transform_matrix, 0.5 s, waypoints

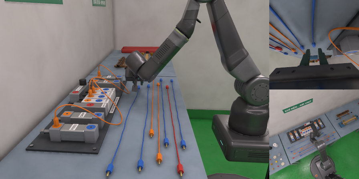R 536 -188 847, 3 -76 -65, 100 4 0, 24. Base. Camera 456 857 1194, 9 -93 -34, -100 -9 -1
matrix: -0.022 0.999 0.028 0.536 0.646 0.035 -0.763 -0.188 -0.763 0.001 -0.646 0.847; gripper: 0.024
base: 0.000 0.000 0.000

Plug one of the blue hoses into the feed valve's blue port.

matrix: -0.017 1.000 0.021 0.537 0.646 0.028 -0.763 -0.219 -0.763 0.001 -0.646 0.820
